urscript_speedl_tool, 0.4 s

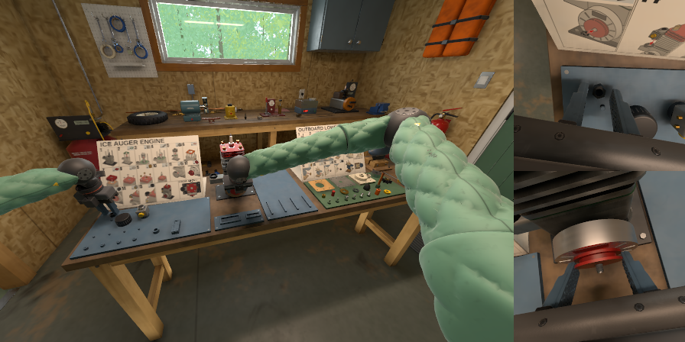R -87 454 618, -15 82 56, 97 0 25, 59. L -590 492 516, -1 99 14, 100 0 7, 31. Base. Camera 517, 0 50 86, 100 0 0

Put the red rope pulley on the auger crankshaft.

speedl(in_tool([0.001, 0.000, -0.001, 0.00, -0.01, 0.00]), a=5) # right
rq_move(144) # right
speedl(in_tool([-0.003, 0.000, 0.017, 0.00, 0.00, 0.00]), a=5) # left
rq_move(184) # left
set_base([0.000, 0.000, 0.000])
